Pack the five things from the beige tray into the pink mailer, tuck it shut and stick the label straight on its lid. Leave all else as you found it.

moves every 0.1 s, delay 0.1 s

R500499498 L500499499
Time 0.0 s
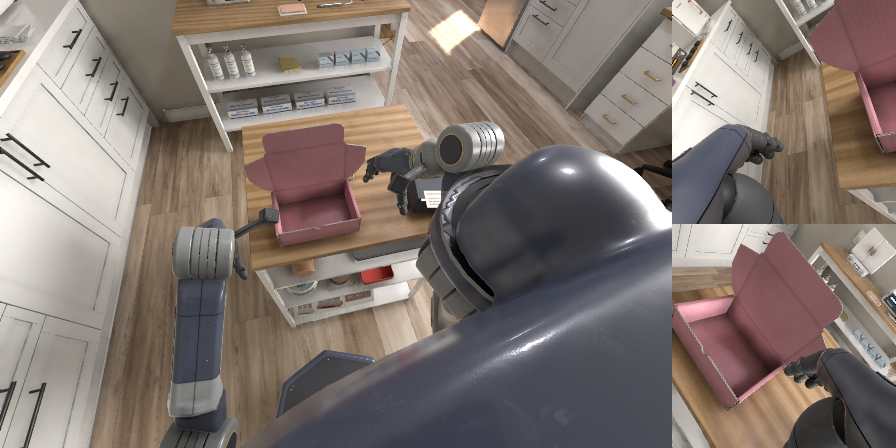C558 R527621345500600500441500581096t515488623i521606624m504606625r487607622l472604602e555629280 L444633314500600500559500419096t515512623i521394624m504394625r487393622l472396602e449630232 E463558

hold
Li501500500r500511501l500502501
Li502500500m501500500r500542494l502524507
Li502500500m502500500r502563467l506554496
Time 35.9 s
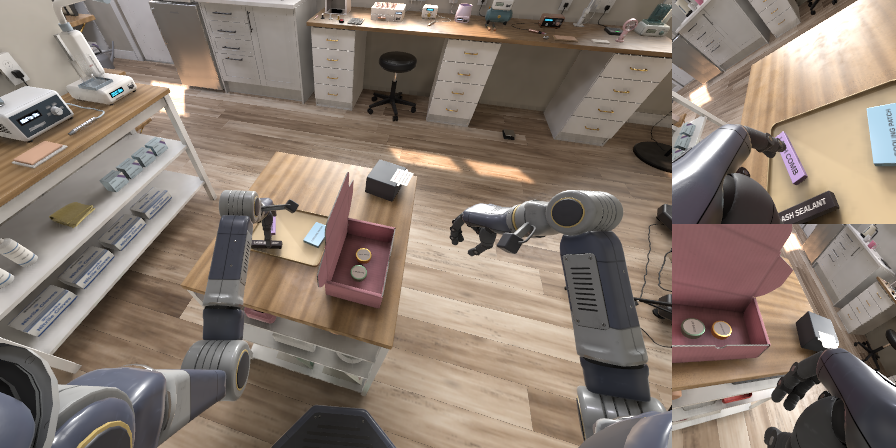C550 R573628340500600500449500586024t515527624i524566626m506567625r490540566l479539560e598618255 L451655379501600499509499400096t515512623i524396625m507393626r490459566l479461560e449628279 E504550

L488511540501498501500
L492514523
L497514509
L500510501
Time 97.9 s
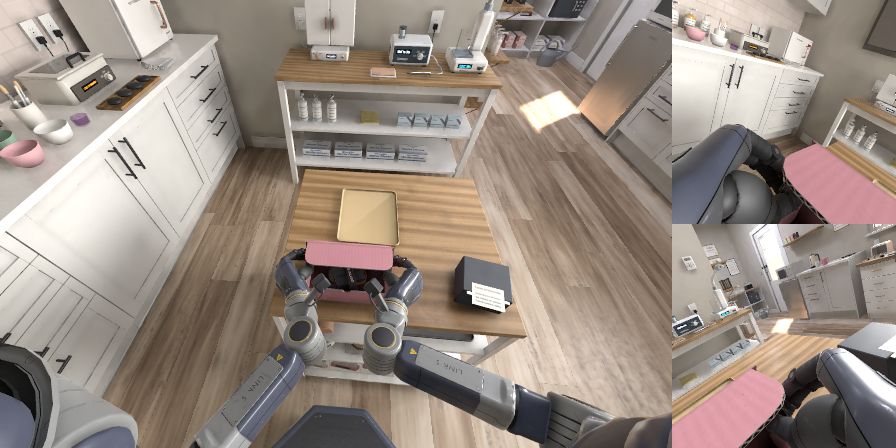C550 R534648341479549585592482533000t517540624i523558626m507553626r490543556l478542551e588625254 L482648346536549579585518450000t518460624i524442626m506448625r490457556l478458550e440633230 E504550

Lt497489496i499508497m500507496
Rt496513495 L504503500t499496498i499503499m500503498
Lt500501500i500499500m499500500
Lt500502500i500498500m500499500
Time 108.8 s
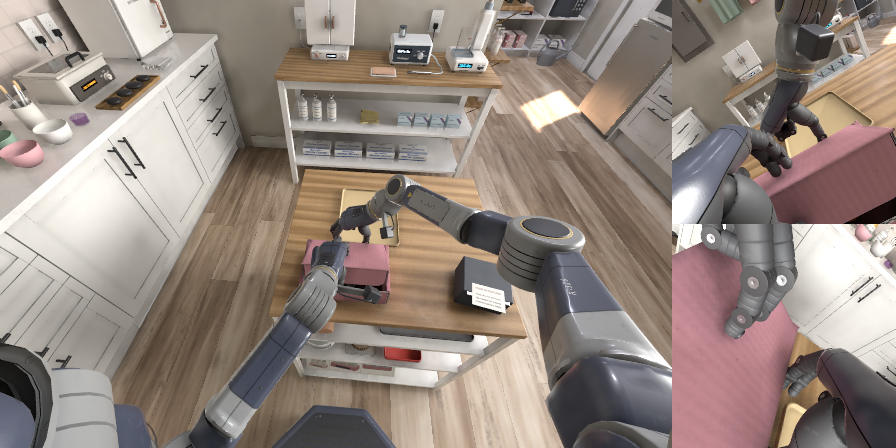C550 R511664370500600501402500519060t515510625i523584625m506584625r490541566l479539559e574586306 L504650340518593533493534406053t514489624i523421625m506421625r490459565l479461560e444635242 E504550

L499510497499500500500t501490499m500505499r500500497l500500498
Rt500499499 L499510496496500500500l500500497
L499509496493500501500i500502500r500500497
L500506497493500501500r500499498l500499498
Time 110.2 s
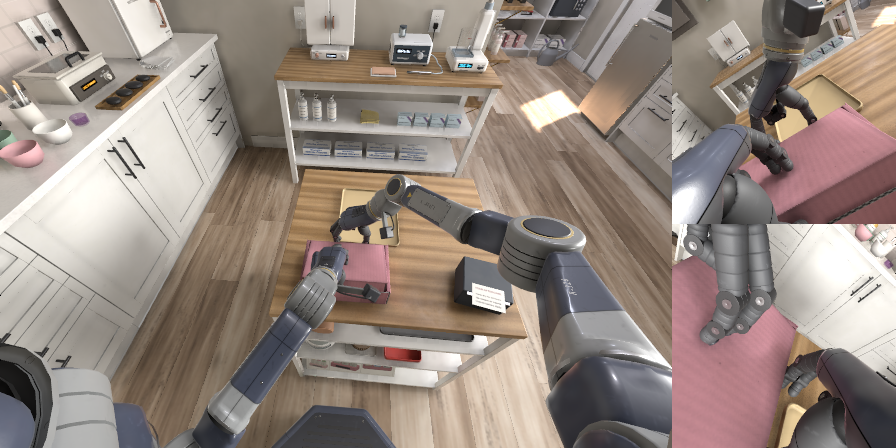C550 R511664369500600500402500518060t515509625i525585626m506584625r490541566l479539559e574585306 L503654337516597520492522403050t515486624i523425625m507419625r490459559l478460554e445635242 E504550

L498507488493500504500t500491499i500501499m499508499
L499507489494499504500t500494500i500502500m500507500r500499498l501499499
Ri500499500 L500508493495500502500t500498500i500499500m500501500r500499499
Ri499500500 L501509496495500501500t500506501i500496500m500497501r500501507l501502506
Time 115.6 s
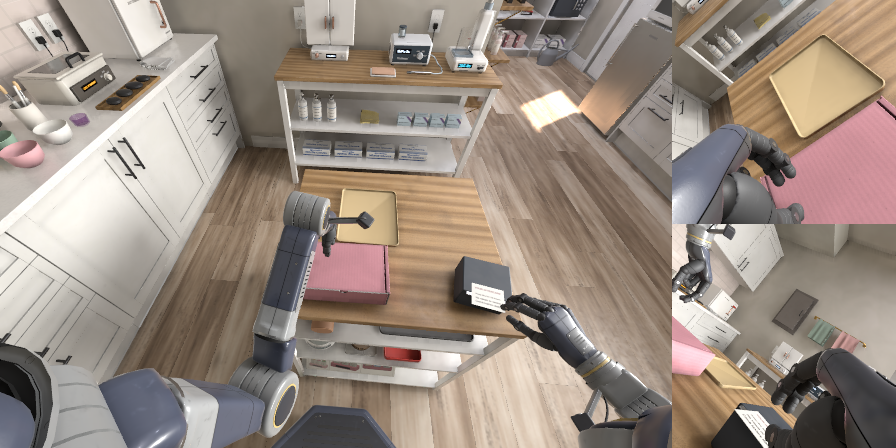C550 R596650309465565567470424558019t515530624i523564625m506564625r490540566l478539560e618583210 L495642350503599488492488401024t515473624i523433626m506434625r490460566l479461560e470629268 E504550

R501523500510501505500
R502519506508501504500
R503511511505500502500
R503504512
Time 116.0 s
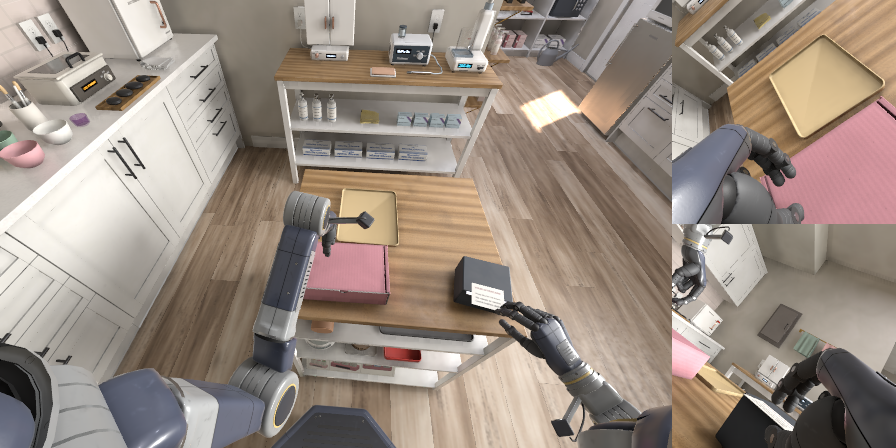C550 R597658311462553575476415548020t515529624i523564625m506564625r490540566l478539560e614596216 L495642350503599488492488401024t515473624i523433626m506434625r490460566l479461560e469629268 E504550

R503501511
R502499508
R501499504
R500499501
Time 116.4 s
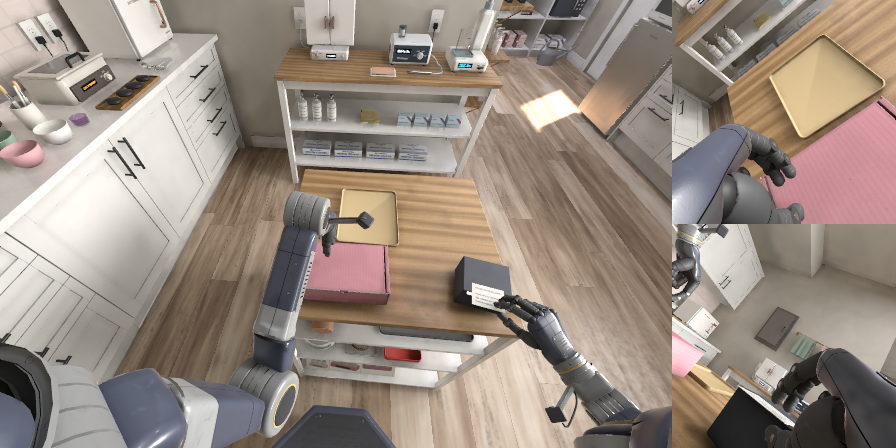C550 R599659315461553576476415547020t515529624i523564625m506564625r490540566l478539560e614597219 L495642350503599488492488401024t515473624i523433626m506434625r490460566l479461560e469629268 E504550

hold
Rt500505500i500497500m500496500
Ri500496500m500495500
Rt500505500i500496500m500495500
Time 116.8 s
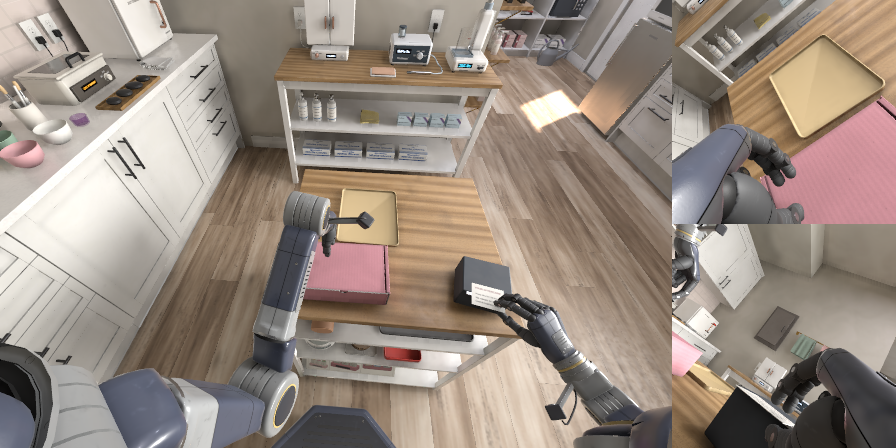C550 R599659315462553576476415547014t515533624i523562625m506561625r490540566l478539560e614597219 L495642350503599488492488401024t515473624i523433626m506434625r490460566l479461560e470629268 E504550

Rt500505500i500496500m500495500
Rt500504500i500496500m500495500
Rt500505500i500496500m500495500
Rt500505500i500496500m500495500
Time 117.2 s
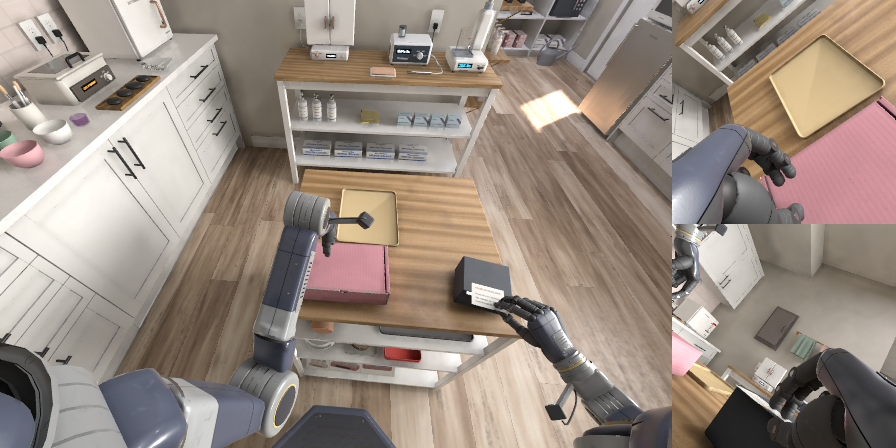C550 R599659315462553576476415547003t515538625i524557625m506555625r490540566l478539560e614597219 L495642350503599488492488401024t515473624i523433626m506434625r490460566l479461560e470629268 E504550

Rt500505500i500496500m500496500
Rt500503499i500499500m500498499
Rt501511495i499495497m500495496r500500498l500500498
Rt502519492i498491496m499491495r500500497l501500497
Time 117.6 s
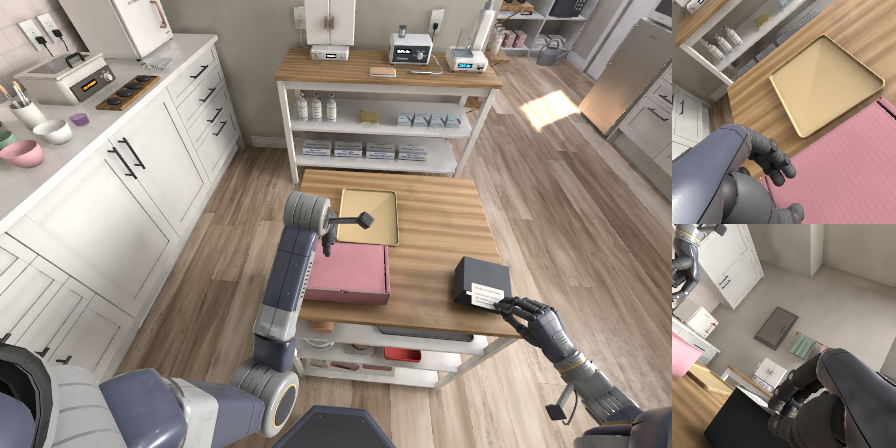C550 R599659315462553576476415547000t515541624i524556625m506553625r490540566l478539559e615597219 L495642350503599488492488401024t515473624i523433626m506434625r490460566l479461560e470629268 E504550

Rt502519491i498490495m499490494r500500497
Rt502517493i498490496r500500497l501501497
Rr500500497
Rr500500497l500500498
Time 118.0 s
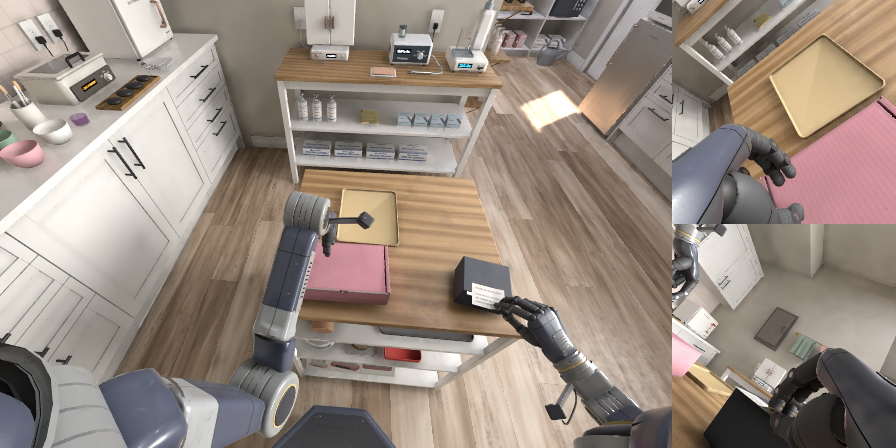C550 R599659316462552576476415547000t515543623i524555625m506553625r490540562l479540556e615597219 L495642350503599488492488401024t515473624i523433626m506434625r490460566l479461560e470629268 E504550

Rr500500497l500500498
hold
R499500499r500501497l500501498
R499498500496500498500
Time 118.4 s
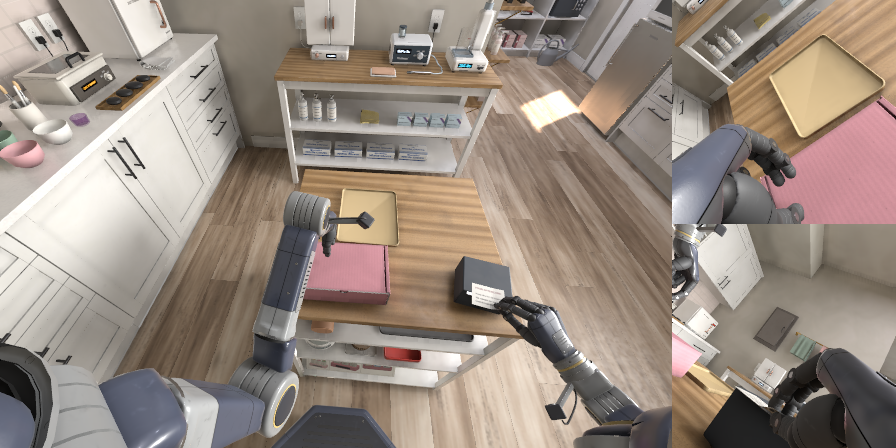C550 R599659316461552576476415547000t515543623i524555625m506553625r491541559l479540553e615597219 L495642350503599488492488401024t515473624i523433626m506434625r490460566l479461560e470629268 E504550

R499496501492500496500
R499493503487500493500r499501499l500501499
R500490505484500491500e517461500
R500489506484500491500e516460504
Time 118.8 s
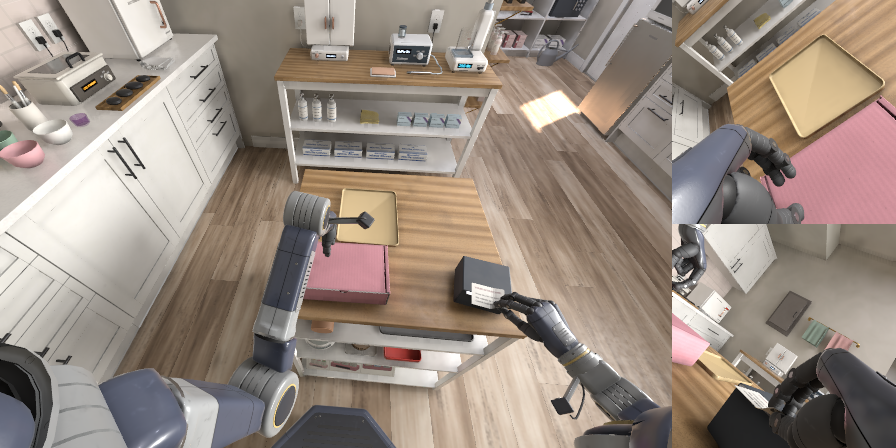C550 R599657317467568565469427561000t517542624i524556625m506551624r490542557l478541552e620586218 L495642350503599488492488401024t515473624i523433626m506434625r490460566l479461560e470629268 E504550

R501488505487501493500t500517493i497489496m500494497r500501499l500501499e512466505
R501486504492501496500
R501483503t497519492m500498500r500501499
R502477502501500502500
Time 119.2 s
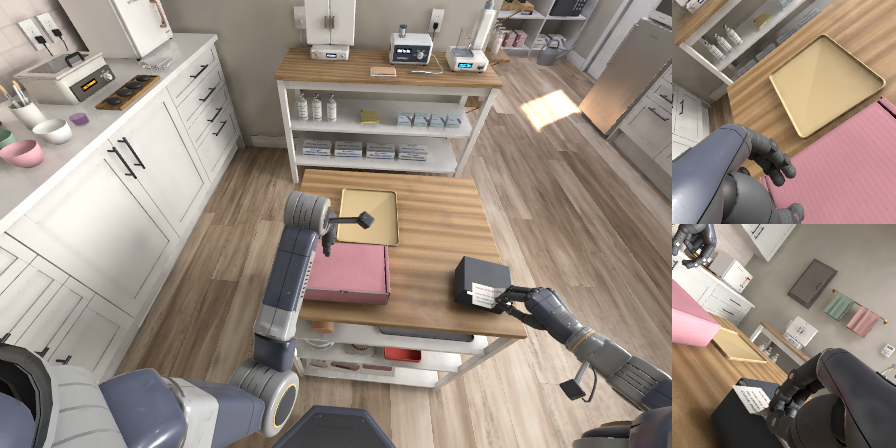C550 R599654318472579555465439571000t519541624i523554625m506548622r490543556l478542551e623576219 L495642350503599488492488401024t515473624i523433626m506434625r490460566l479461560e470629267 E504550

R501472501502501505500
R494468502503502510500t497522491i499492497m499497499
R484467503504503515500t500524490i500494498m499494497
R470475506505504518500
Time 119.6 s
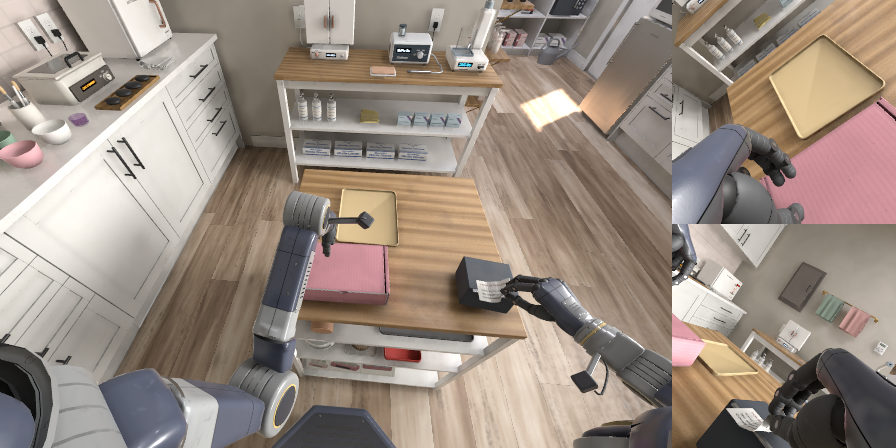C550 R596642320464573558475433570000t513543624i524553625m506551625r490543556l478542551e623572217 L495642350503599488492488401024t515473624i523433626m506434625r490460566l479461560e469629268 E504550

R456487512505505520500t503516493
R447495516504504518500t502511496i498496498
R442499517503503514500
R439501517503503512500
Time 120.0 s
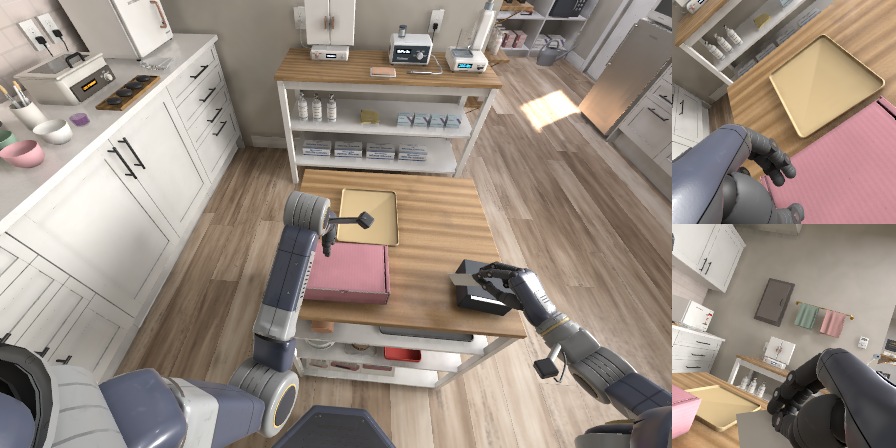C550 R574639327450559564498425567000t514544623i523553625m506552625r490543556l478542551e618588215 L495642350503599488492488401024t515473624i523433626m506434625r490460566l479461560e469629268 E504550

R439501516503503511500t502512495i498494497
R439501516502502511500t503514494i498492497m500491496e472547511
R439501516502502511500t503516493m500491495e475541520
R439502517502503511500t503517493i498491496m499490495e475537527
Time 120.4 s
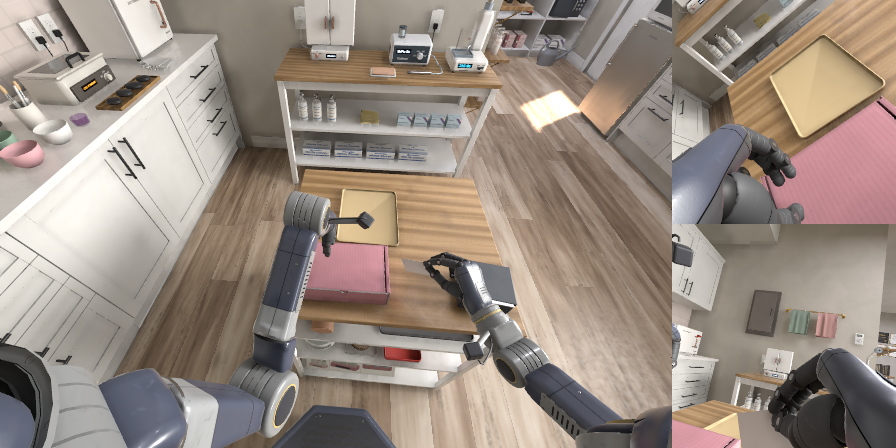C550 R548639335444547568514424563000t515544623i523553625m507551625r490543556l478542551e606609220 L495642350503599488492488401024t515473624i523433626m506434625r490460566l479461560e470629268 E504550

R440504517502503511500t502514494i498492496m499492495e472535530
R444506515502502509500t501511495i499493497m499493496e470531529
R449510513502502507500t501510496i499494498e468527525
R457514510501501505500t501512495i498493497
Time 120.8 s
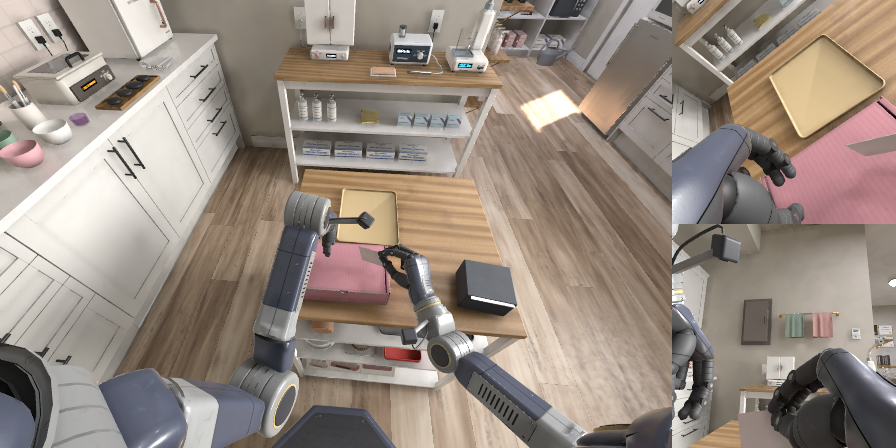C550 R523642342440536571527425561000t515544623i524552625m507551625r490543556l478542551e594623232 L495642350503599488492488401024t515473624i523433626m506434625r490460566l479461560e470629268 E504550

R466518507501501503500t501515494m499492496
R479521503t502517493i498492497m499491495
R489523498t501510496i499494498m499493497
R497519495500500500500t501511496
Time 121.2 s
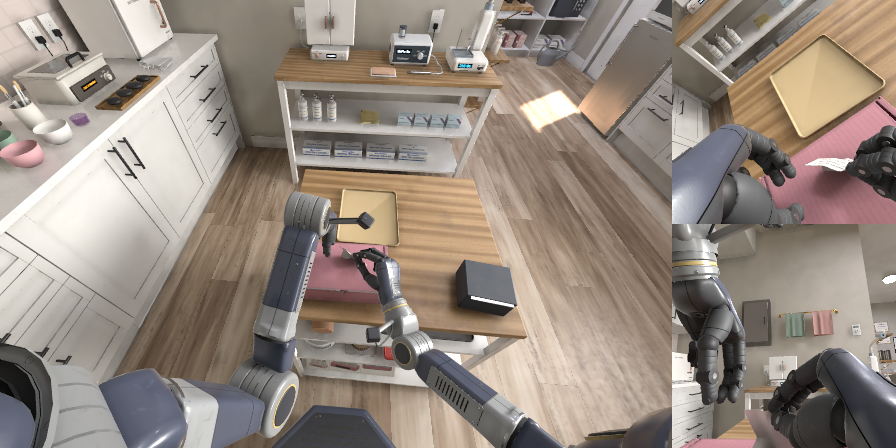C550 R513650344440534572529425560000t516545623i524553625m507551625r490543556l478542551e584628237 L495642350503599488492488401024t515473624i523433626m506434625r490460566l479461560e470629268 E504550

R499516494
R499510494m499494496
R499506496
R500503498
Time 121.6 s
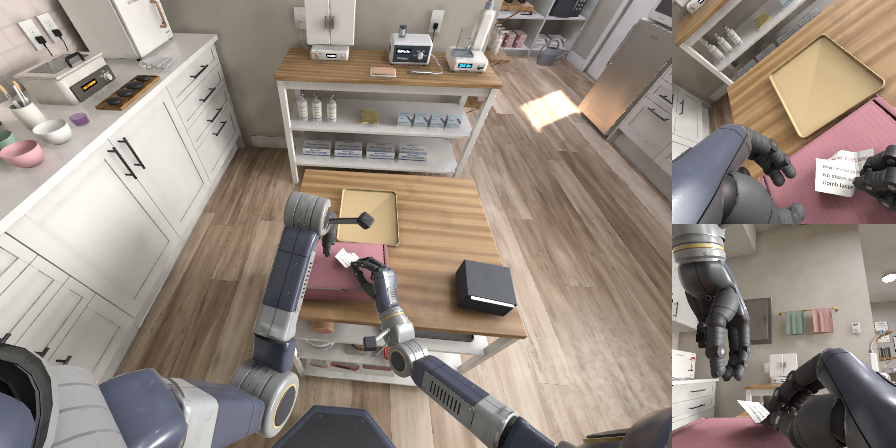C550 R513656342440534572529425560000t515545623i524553625m506551625r490543556l478542551e583629238 L495642350503599488492488401024t515473624i523433626m506434625r490460566l479461560e470629268 E504550

hold
hold
hold
hold
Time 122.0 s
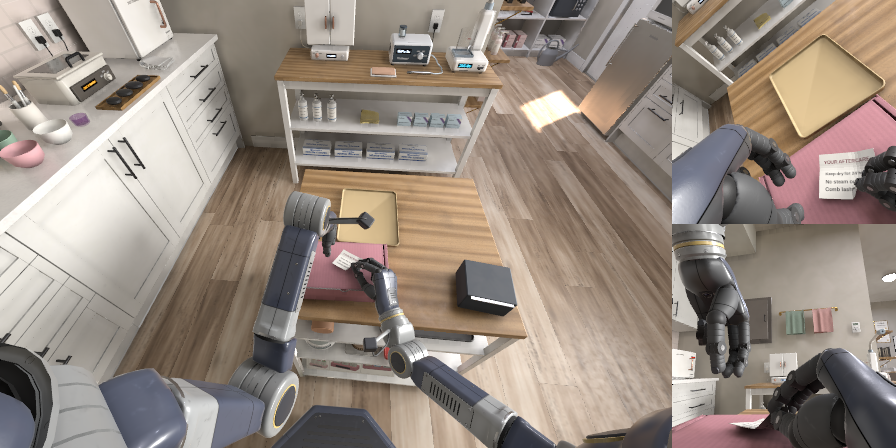C550 R513656342440534572529425560000t515545623i524553625m506551625r490543556l478542551e583629238 L495642350503599488492488401024t515473624i523433626m506434625r490460566l479461560e470629268 E504550

R500499498
hold
R500499499
Rt500511495m500493497
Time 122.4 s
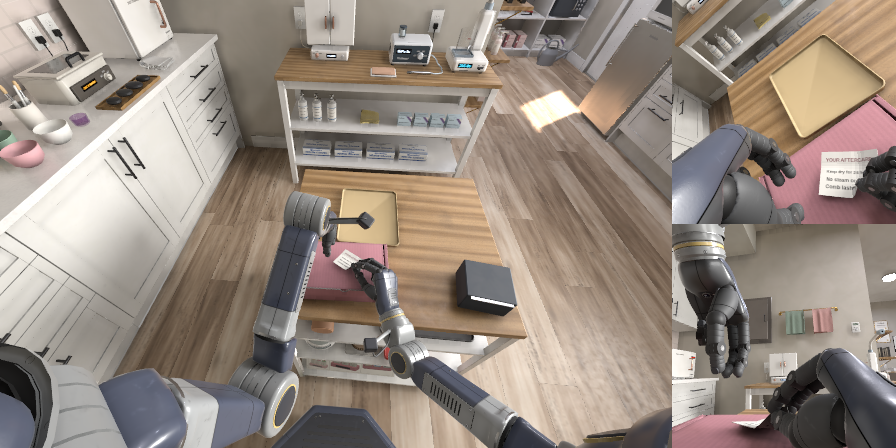C550 R513656342440534572529425560000t515545623i524553625m506551625r490543556l478542551e583629238 L495642350503599488492488401024t515473624i523433626m506434625r490460566l479461560e470629268 E504550

hold
Rt500508497i499496499m500495498
R500497499500498500500
R500494500500496500500t499509496i499496498
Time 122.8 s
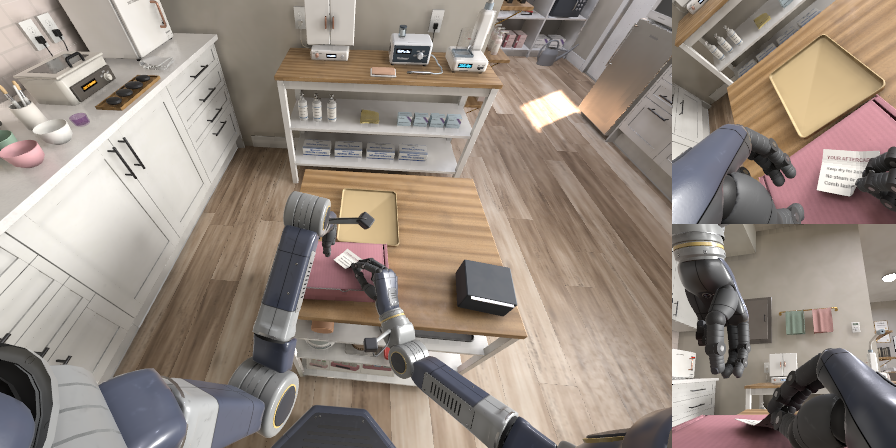C550 R513656342439534571529426560000t515545623i524552625m507551625r490543556l478542551e584628238 L495642350503599488492488401024t515473624i523433626m506434625r490460566l479461560e470629268 E504550

R500492501500493500500t499510496i498495498m499494497
R501493501500489500500
R502496502500485500500t500511496
R501498504500483500500
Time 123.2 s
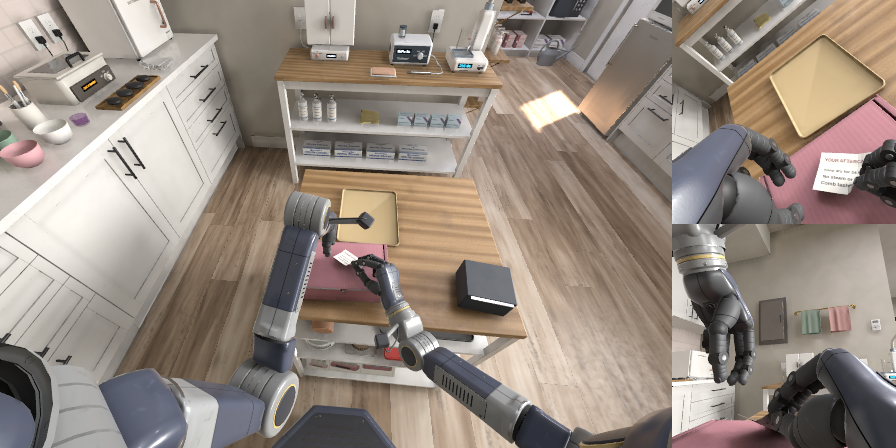C550 R513653342430534563521426563000t515545623i523552625m506551625r490543556l478542551e589626242 L495642350503599488492488401024t515473624i523433626m506434625r490460566l479461560e470629268 E504550

R501499505500482500500t500512495m500493497
R500499504500482500500i499494497
R500499504500482500500
R499500504500484501500t500513494
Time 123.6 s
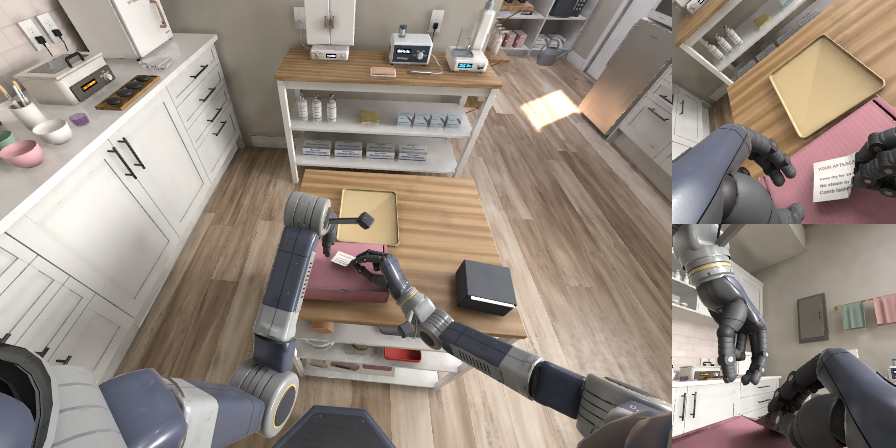C550 R513653344414534539501426567000t515545623i524552625m507551625r490543556l478542551e600614262 L495642350503599488492488401024t515473624i523433626m506434625r490460566l479461560e470629267 E504550

R499503503500488500500
R499505502500491500500t500514494i498493498m499492496
R499504501501495500500
R500503500501498500500i498493497
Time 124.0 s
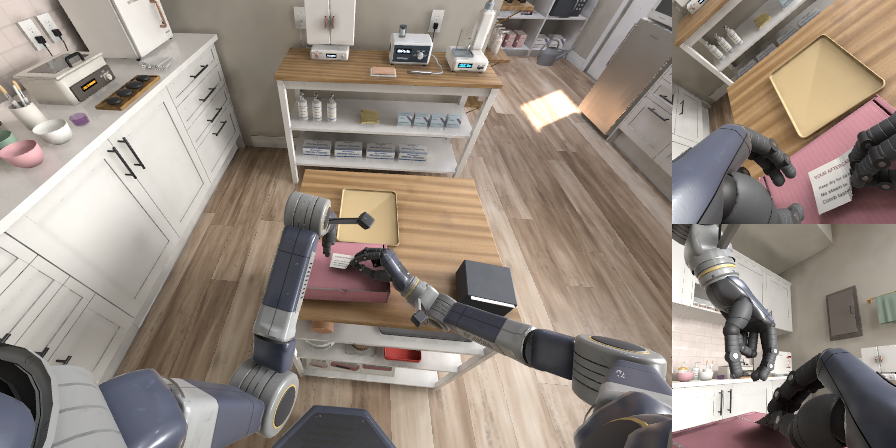C550 R513655345410534526491426566000t516545623i523552625m507551625r490543556l478542551e598610271 L495642350503599488492488401024t515473624i523433626m506434625r490460566l479461560e470629267 E504550

R500502499500499500500t500515494
R499500499i498493497
Rt500516493
Ri498492497m498491495
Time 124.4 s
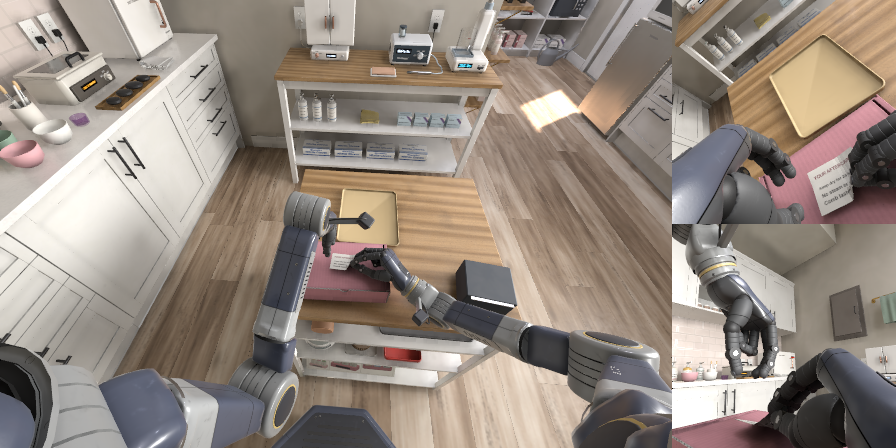C550 R513655345409534525491426566000t516545623i523552625m507551626r490543556l478542551e598610272 L495642350503599488492488401024t515473624i523433626m506434625r490460566l479461560e470629267 E504550

Rt500517492 L500500499
R500499499500498500500i498491496m498490495 L504505499
R500499500500496500500 L509512498500499500500
R500499501500494500500t501517492 L513519498
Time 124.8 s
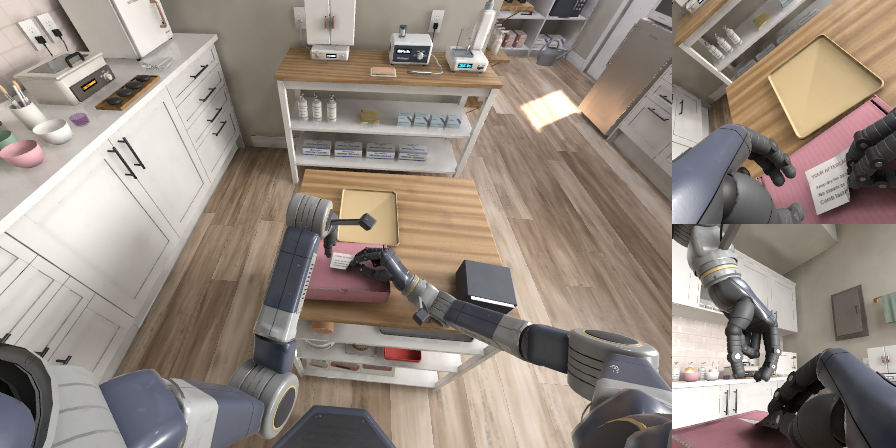C550 R513655345409534524490426566000t515546623i523552625m505551625r490543556l478542551e598610272 L496644350503599488492488401024t515473624i523433626m506434625r490460566l479461560e470629267 E504550

R500499502500494500500 L515524498500499500500
R500499501500496499500t503517492m500490494 L511523498
R500499500500498500500 L506520498
R499499499500499500500 L502516498
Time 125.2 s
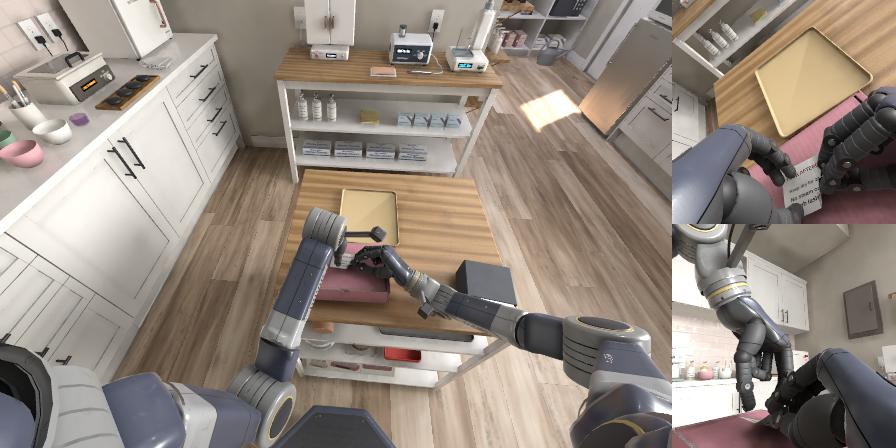C550 R513655345407534517485426565000t515547623i523552625m504549624r490543556l478542551e596607277 L502654349503599488494488401024t515473624i523433626m506434625r490460566l479461560e468630264 E504550

R499499499 L500513499
R499498499m501492496 L499509499
R500498500 L498508498
R500497500 Li501497500m500497501
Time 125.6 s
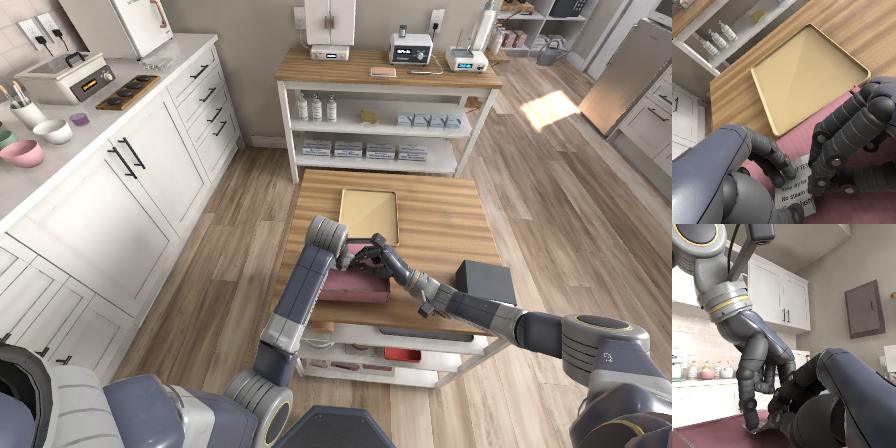C550 R513655346407534516484426565000t516547623i524553625m506548624r490543556l478542551e597607277 L503657350504599489493489401022t515473624i523436625m506436624r490460566l479461560e467631263 E504550

R500497500t501516493 L498507498m500496502
Rt500509496i499495498m500497498r500499502l501499502 Li501495501
Rt499496500i500503500m500507500r500498507 Lm500494503
Rt499486502i501509501m500511501r500498505l501498507 Li501494502
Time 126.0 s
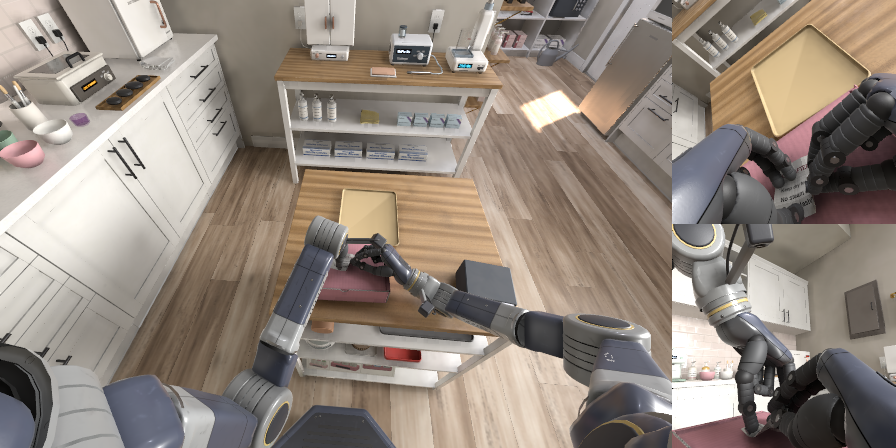C550 R513655346407534516484426565000t516546623i524554625m506549624r490541559l479541552e597607277 L503657350504599489493489401022t515473624i523436624m506436623r490460566l479461560e467631263 E504550

Rt498485502i501508500m500513501r500499503l500499504 Li501493502m500493504
Rt499487501i500505500m500509501r500500502l500499502 Li501493502
Rt500492500m500504500r500500502l500500502 Li501493502m500493504
Rr500500502 Li501492502m501492503
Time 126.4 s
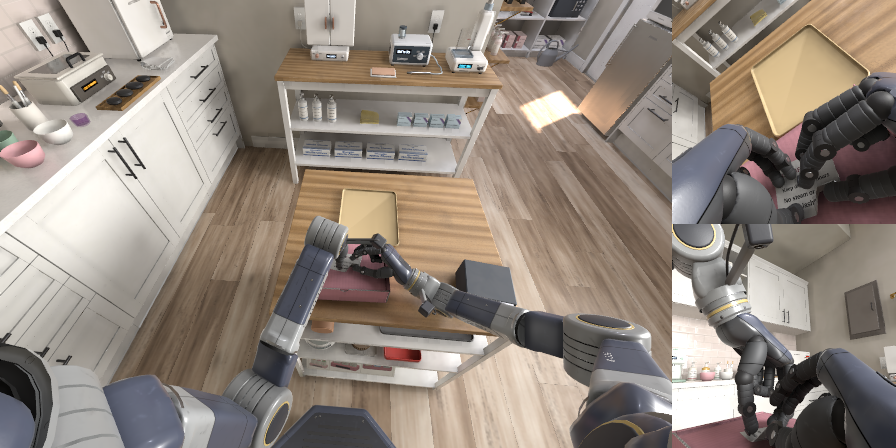C550 R513654346407534516484426565017t515530625i524561625m506562625r490540562l478540557e597607278 L503657350503599489493489401023t515473624i524435625m506435625r490460566l479461560e467631263 E504550

Rt500499500r500500502l500500502 L498507498499499500500
Rm500499500r500500502 L498508497502499500500i501492502
Rt500502500r500500502l500499501 L498508497506500500500i501492502m501491503
Rt500502500 L498508496508500500500i501491502
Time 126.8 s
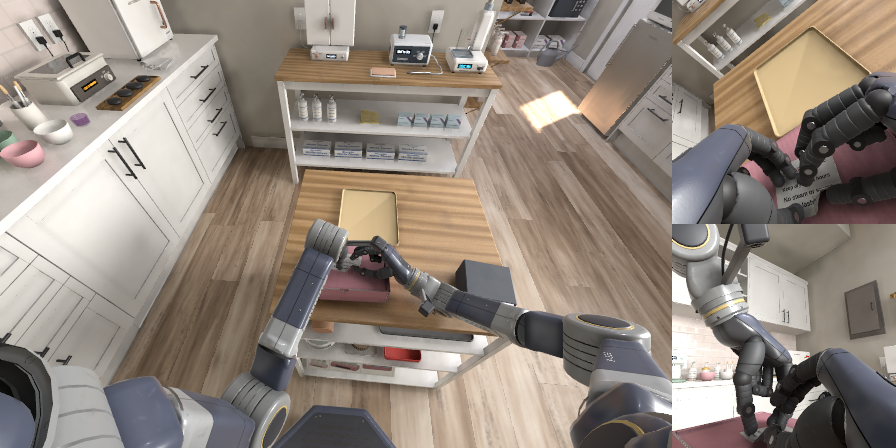C550 R513654346407534516484426565019t515528625i524561625m506562625r490540565l478540559e597607278 L503657350504600493494493400023t515473624i524435625m506435625r490460566l479461560e466631262 E504550

Rt500503500 L498509496509500500500
Rt500503500l501500500
Rt500503499 Li501492501m500492503
R502499498500501500500t500503499
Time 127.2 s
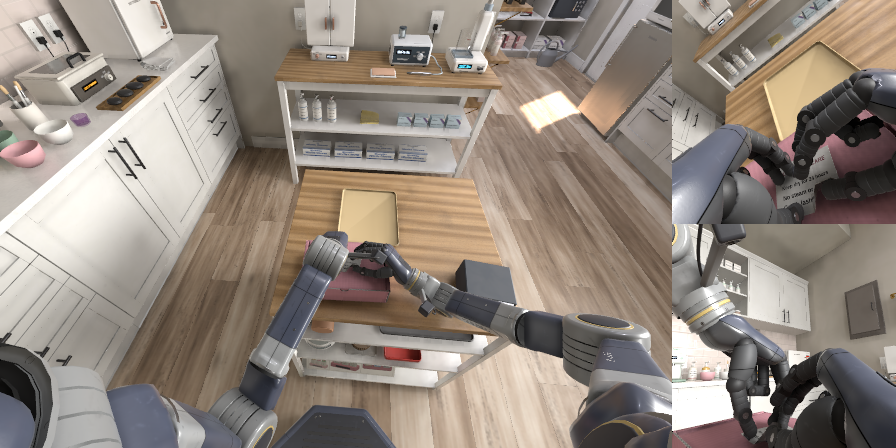C550 R513654346407534516484426565017t515530625i524561625m506562625r490540566l479539559e597607278 L503658349504600504494504400026t515473624i524431626m507432625r490460566l479461560e462633257 E504550

R505498496500503500500t501503499 Li500496500
R509497493500505500500 Li500498500
R513496491500506500500t502505499 Lm500494503
R518491489500508500500t503506499 Li500501500
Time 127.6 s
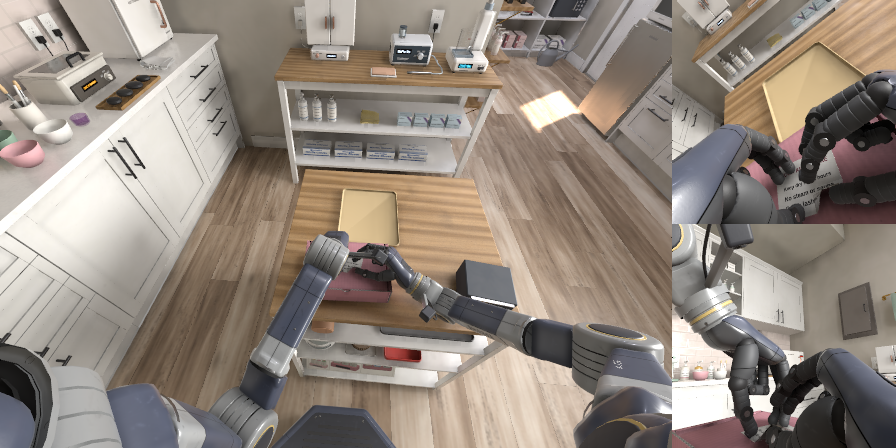C550 R516654343409534522488426566018t513528625i524561625m506561625r490540566l479539559e600608272 L504658349505600504493504400029t516474624i524428626m507432625r490460566l479461560e462633257 E504550

R523486487500510500500t504507499e523494471 Lt499496499i500504499m500500501
R528482488499509497500t504508499 Lt499492498i499507498m500504498r500500497l500500498
R530480492498507492500 Lt498500500i500504499m500501499r500499500l501500500
R532478499495501485500 Li500501500r500500501l500500501
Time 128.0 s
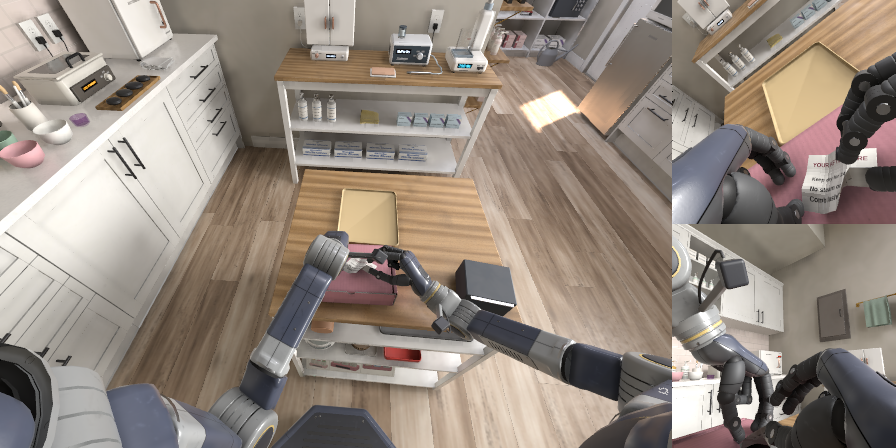C550 R527647340414539534493427568011t517535624i524561625m506561625r490540566l479539559e611602260 L503658349504600504494504400020t516469623i524434625m507434624r490460565l479461559e461633257 E504550

R533477504492496479500 Li500498501l500500501
R533476507491494477500t500499499 Lt499500500i500501500m499501500r500500499l500500499
R531476507491493477500t499498500 Lt499495499i499503500m499503500r500500497l501500497
R525480506492494481500
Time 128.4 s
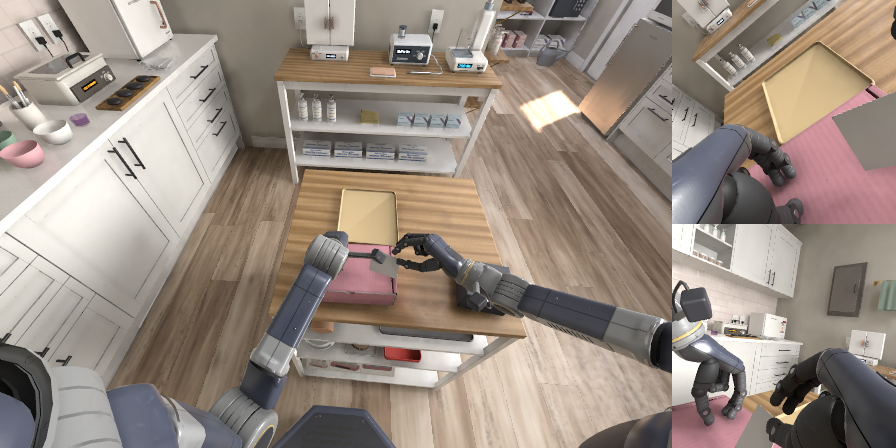C550 R541640342428565523470440574011t517536623i524561625m506561625r490540566l479539559e620581262 L503658349505600504494504400020t516469623i524434625m506434624r490460565l479461559e461633257 E504550

R519485505494496486500t499498500 Lm500502500r500500497l501499497
R510492502497498492500t499498500 Lt499507501i500498500m501497501r500500502l500500502
Rt499498500 Lt500509502m501496502r500500502l500500502
Rt499498501 Li500497501m501495502
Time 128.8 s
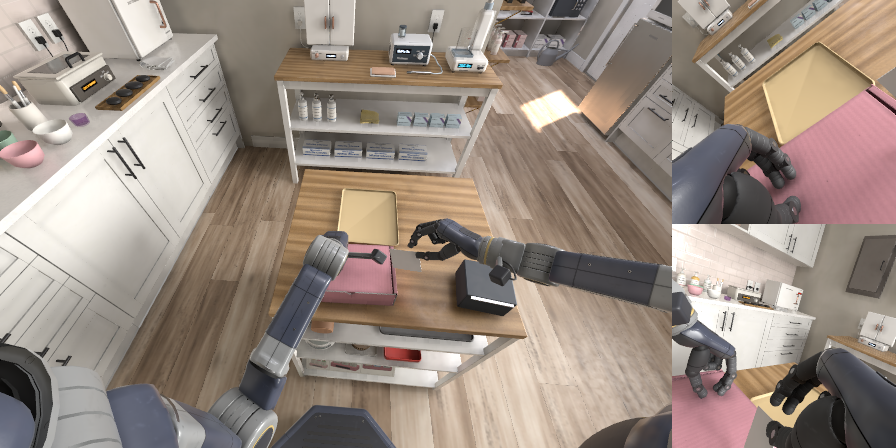C550 R548635343439578514456453577013t515533624i524561625m506561625r490540566l479539559e621558268 L503658349505600504494505400017t515467623i523435625m506436624r490460564l479461558e461633256 E504550

Lt499507502r500500501l500500501
Lt499508502i501498501m500495502r500500501
Lt499508502
R498500500 Lt499509502m500495502
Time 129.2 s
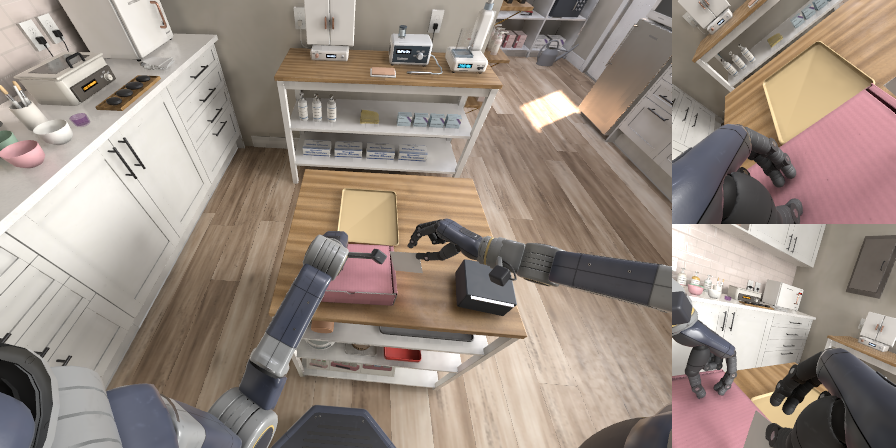C550 R548635343439578514457453577015t515531625i524561625m506561625r490540566l479539559e621558269 L503658349505600504494504400020t516469623i524434625m507435624r490460566l479461559e461633257 E504550

R498500500 Lt498510502m500495502
hold
Lt498511502
R499500500 Lm500494502
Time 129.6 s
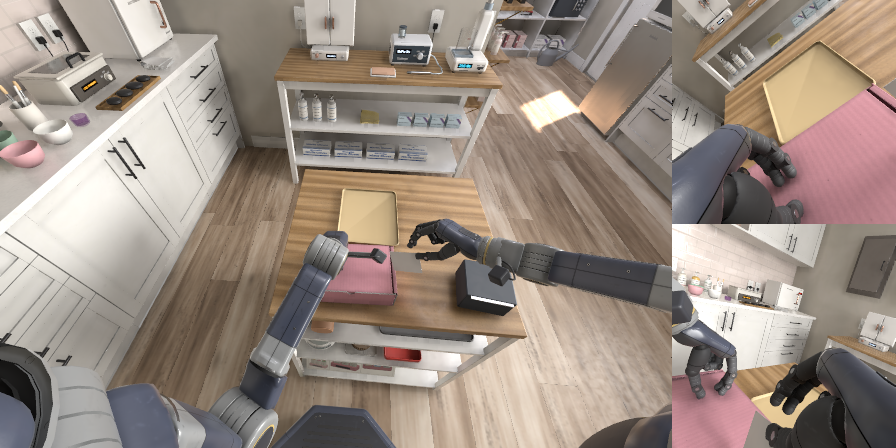C550 R548636343439578514457453577015t515531625i524561625m506561625r490540566l479539559e621558269 L503658350505600504494504400021t516470624i524433625m506434625r490460566l479461559e461633257 E504550

Lt498512501
L497505497i500498500
L497502497t498512501m500495502
Rt500501499 L498495498498500499500t498508501i499499500
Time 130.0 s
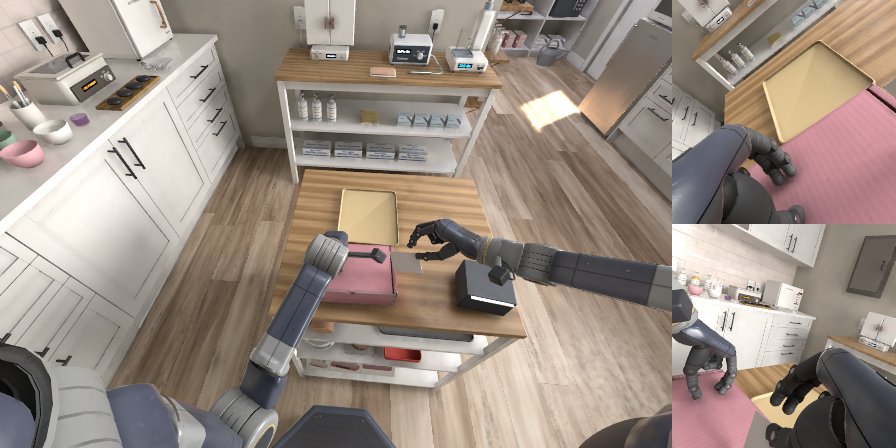C550 R548636343439578514457453577015t515531625i524561625m506561625r490540566l479539559e621558269 L503658349504600503494503400032t514479625i524431626m506432625r490460566l479461559e461633257 E504550

L500487499497500495500t499503501i499501500
L505480501496500489500t501494500i500502500m500500501
L510480501494501484500t501492499m500504499
L513482501492502480500t501493499
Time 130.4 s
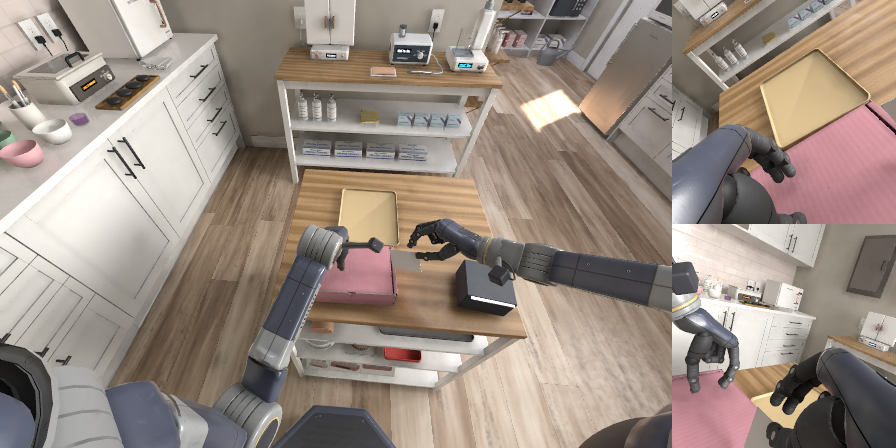C550 R548636343439578514457453577014t515532624i524561625m506561625r490540566l479539559e621558268 L506651349519598496493498400031t514477625i524433626m506430627r490460566l479461559e464632259 E504550

L514484502490502478500
Rt500500501 L515485502490502478500e512494511
L517487502491502477500
L520491501491502477500
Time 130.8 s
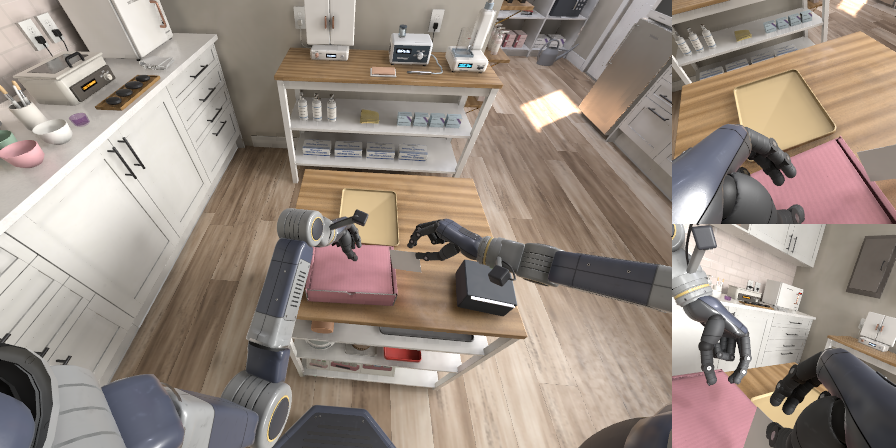C550 R548636343439578514457453577014t515532624i524561625m506561625r490540566l479539559e621558268 L514644349549585482487486402026t515474625i524433626m506433626r490460566l479461559e468630264 E504550

L520497502490501477500
L522501502491501478500
L523504502491501479500
Rt501499500 L521504501492501481500
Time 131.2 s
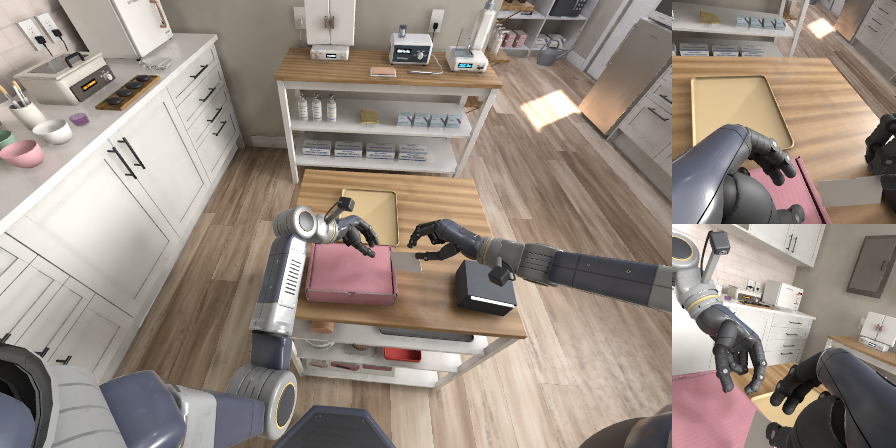C550 R548636343439578514457453577014t515532625i524561625m506561625r490540566l479539559e621558268 L525643350573561469479477405026t515474625i524433626m506433626r490460566l479461559e470629266 E504550

L515502501495501486500
L507501500497500492500
L502500499
hold
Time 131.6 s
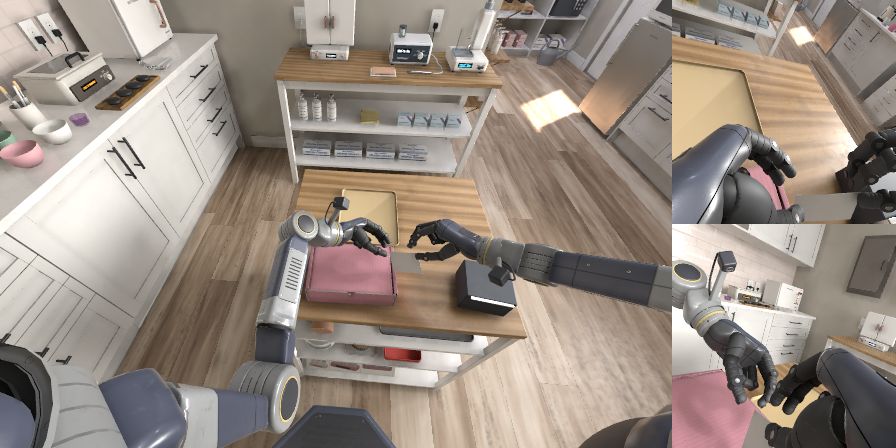C550 R548636343439578514457453577015t516531625i524561625m506561625r490540566l479539559e621558268 L530644350581548466475475406026t515474625i524433626m506433626r490460566l479461559e471628267 E504550

hold
Rt499501499
L501501498t500498499i500502499m500502499
L504503497t501491498i499505499m500505498r500500499l500500499
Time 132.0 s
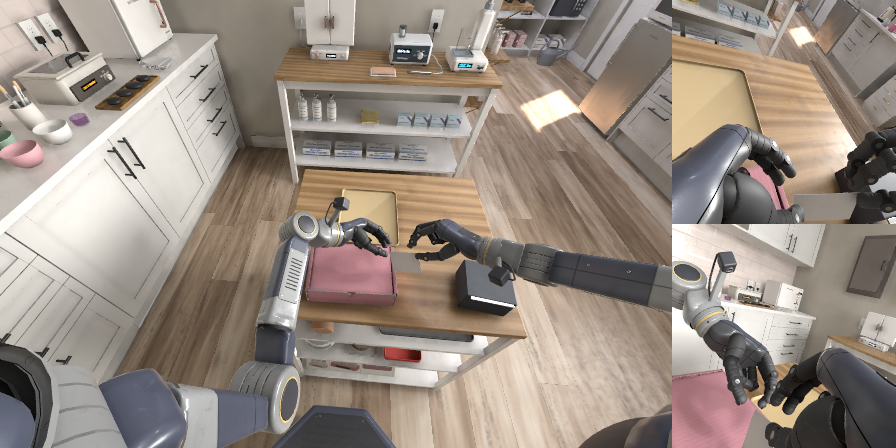C550 R548636343439578514457453577015t515532624i524561625m506561625r490540566l479539559e621558268 L530644350581548466475475406026t515474625i524433626m506433626r490460566l479461559e471628267 E504550

L507505495t500497499i500502499m500502499r500500501l500500501
L510507493500499501500t501492498i499504499m500504499r500500498l500500499
L510507493t499502501i500499501m500500501r500500501l500500501
Rt500499501 L507504495t500498500i500501500m500501500r500500499l501500500
